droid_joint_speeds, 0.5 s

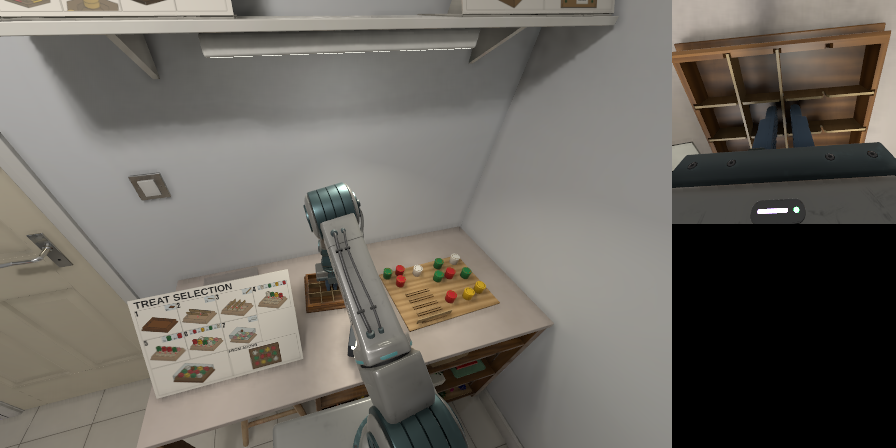R joints -8 59 -11 94 19 28 -9, 597 -1 32, 0 0 -100, -10 -99 0, 15. Torso joints 594. Base. Head -14 40. Camera 6 129 855, 74 -19 -64, -24 -97 0

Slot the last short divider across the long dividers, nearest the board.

[0.01, -0.07, 0.00, 0.04, -0.01, 0.04, -0.01, 0.86, 0.000, 0.000, 0.000, 0.000, 0.00, 0.00]
